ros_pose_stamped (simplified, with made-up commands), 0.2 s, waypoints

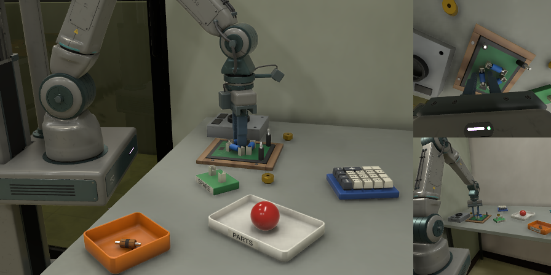R 488 -76 33, 1 0 -100, 30 -95 0, 24. Camera 511 -1092 396, -9 94 -33, 100 9 -3
pose: {position: {x: 0.4876, y: -0.0763, z: 0.0330}, orientation: {x: 0.989, y: 0.151, z: 0.003, w: 0.001}}
gripper: {position: 0.0244}

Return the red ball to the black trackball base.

pose: {position: {x: 0.4877, y: -0.0783, z: 0.0579}, orientation: {x: 0.989, y: 0.151, z: 0.004, w: 0.001}}
